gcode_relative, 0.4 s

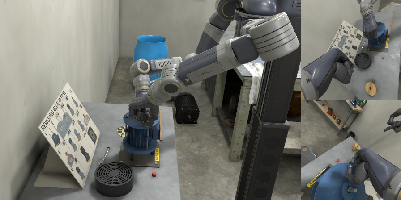R 396 55 192, -1 5 -100, -26 96 5, 8, tips 17 30 107, 18 64 108, 6 43 74, -10 40 66, -22 39 59. L 409 294 324, 0 0 -100, -71 71 -1, 0, tips 21 -44 80, 17 -48 125, 6 -44 74, -10 -40 66, -22 -39 59. Base. Camera 406 1308 898, -1 -90 -43, -100 -2 5

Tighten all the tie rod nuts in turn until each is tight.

T1 G91 G1 X-0.3 Y-2.1 Z0.3 A0.0 B0.0 C0.0 S0.5
T1 M100 (thumb) 0.0 4.8 0.0
T1 M100 (index) 0.5 -8.8 -0.6
